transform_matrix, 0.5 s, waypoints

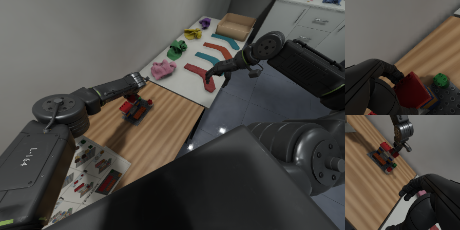R 365 -370 292, 0 0 -100, 76 65 0, 54, tips 13 6 105, 20 73 105, 6 73 105, -8 34 55, -18 33 50. L 620 -14 108, 0 0 -100, -81 -58 0, 43, tips 13 -11 104, 20 -66 105, 6 -67 105, -8 -36 47, -19 -35 43. Base. Camera 113 -33 659, 45 -22 -86, -45 -90 0
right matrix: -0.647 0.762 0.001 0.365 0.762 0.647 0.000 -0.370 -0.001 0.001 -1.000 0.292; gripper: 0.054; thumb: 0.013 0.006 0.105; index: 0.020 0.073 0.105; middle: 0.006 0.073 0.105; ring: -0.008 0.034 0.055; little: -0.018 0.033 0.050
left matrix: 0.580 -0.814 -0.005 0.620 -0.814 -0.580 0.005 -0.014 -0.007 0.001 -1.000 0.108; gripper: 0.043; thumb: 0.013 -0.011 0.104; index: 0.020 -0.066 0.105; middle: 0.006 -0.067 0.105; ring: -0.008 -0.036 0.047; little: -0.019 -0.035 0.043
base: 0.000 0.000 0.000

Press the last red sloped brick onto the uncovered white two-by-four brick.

right index: 0.020 0.072 0.105
left matrix: 0.601 -0.800 0.002 0.617 -0.800 -0.601 0.002 -0.008 0.000 -0.003 -1.000 0.102; gripper: 0.029; thumb: 0.014 -0.022 0.104; index: 0.019 -0.058 0.104; middle: 0.006 -0.064 0.105; little: -0.018 -0.035 0.043
